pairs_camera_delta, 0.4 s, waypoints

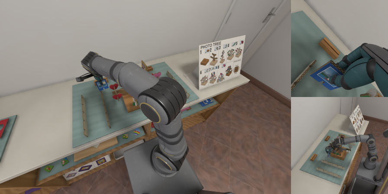R -251 -81 604, 0 63 77, -40 -71 58, 3, tips 12 31 105, 17 45 106, 3 47 105. Base. Head -23 51. Camera 577, 0 -63 -78

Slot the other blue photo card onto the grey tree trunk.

position x=+110 y=-121 z=-66 grip=-3 thumb thumb_x=+1 thumb_y=+7 thumb_z=-2 index index_x=+0 index_y=-4 index_z=-2 middle middle_x=+0 middle_y=-2 middle_z=-1 | base forward=+0 left=+0 turn_left=+0.0 | head pan=+0.1 tilt=-0.1
